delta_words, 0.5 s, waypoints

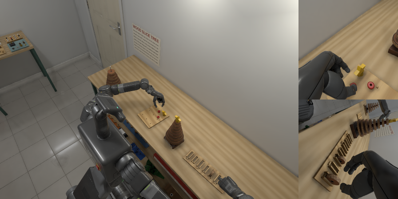R 445 1140 331, 38 85 37, -69 -1 72, 28, tips 15 25 125, 23 68 125, 7 69 126, -10 40 66, -21 39 60. L 78 1156 944, 6 92 -40, -99 -1 -17, 20, tips 15 -23 124, 15 -71 125, 7 -43 74, -10 -41 66, -21 -39 60. Base. Camera 1253, 0 75 66, 100 0 0

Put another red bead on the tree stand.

R left 1 down 25 away 1 tipaway 0 open 1t500500500i500500500m500500500 L down 27 near 1 tipaway 0 B500500500
